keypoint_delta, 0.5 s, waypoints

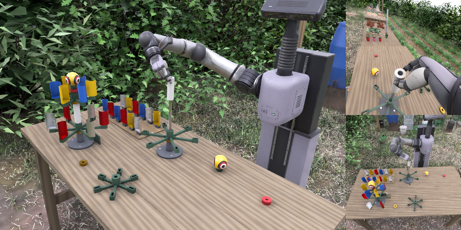R -4 344 1119, 54 84 -3, -6 0 -100, 12, tips 12 23 104, 12 57 105, 5 38 52, -9 36 47. Base. Camera 686, 1 41 91, 100 -2 0

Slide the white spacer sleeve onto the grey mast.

R500610500498501488500501512t500520493i503481494m500500500r500500500 B500500500
